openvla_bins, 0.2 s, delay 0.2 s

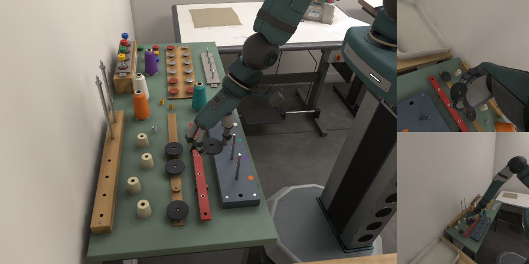R 35 30 736, 2 74 67, -91 29 -29, 48, tips 15 16 126, 24 78 125, 3 80 125. Base. Camera 1513, 0 -74 -67

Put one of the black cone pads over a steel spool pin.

145 134 136 128 125 126 87 128 128 128 128 128 128 128 128 128 128 128 128
